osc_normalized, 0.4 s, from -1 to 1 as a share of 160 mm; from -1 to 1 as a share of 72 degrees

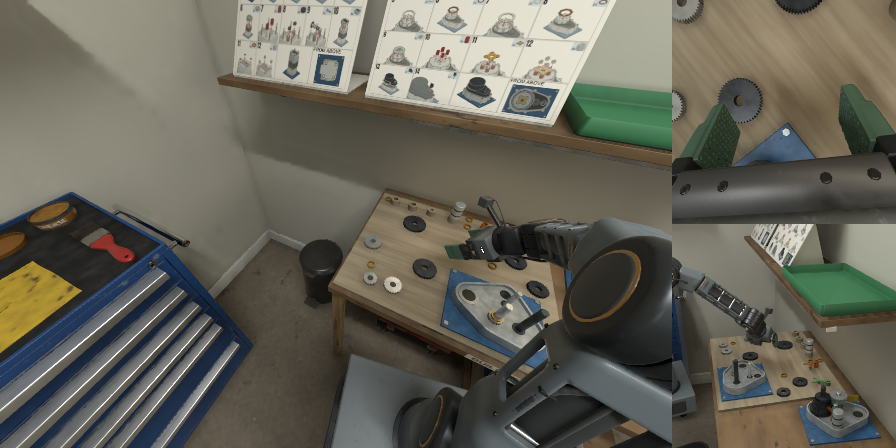R 493 -44 921, 43 48 -76, 74 -67 0, 93. Base. Camera 17 188 1408, 67 19 -72, 28 -96 0

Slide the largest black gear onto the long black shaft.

[0.428, 0.344, -0.128, 0.025, -0.021, 0.004, -0.99, 0.000, 0.000, 0.000]
